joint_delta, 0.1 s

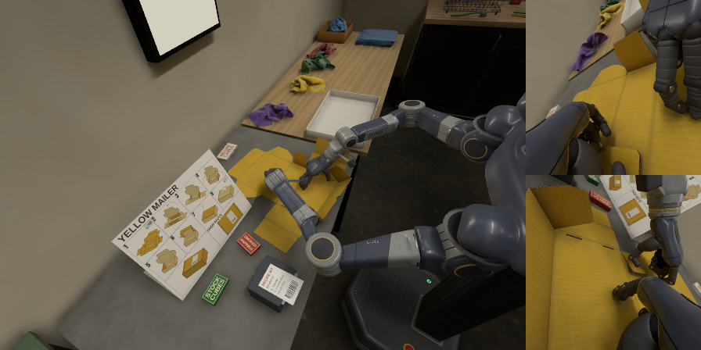R joints 30 77 -92 84 77 -47 1, 542 -15 14, 3 3 -100, 59 81 4, 96, tips 15 -15 122, 24 106 124, 7 108 125, -10 40 66, -21 39 60. L joints 26 75 -83 53 96 -46 -38, 672 89 12, 13 -7 -99, -59 80 -13, 22, tips 18 -21 106, 16 -74 108, 6 -44 74, -10 -40 66, -22 -39 60. Torso joints 477. Base. Camera 250 651 834, 46 -52 -72, -80 -59 -8

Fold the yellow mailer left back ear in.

R499484489488498509487496t499508502i500500500m500493502r500500500l501500500 L499501475503496531534502t498502501i500500500m500500500r500500501l501500500 B500500500
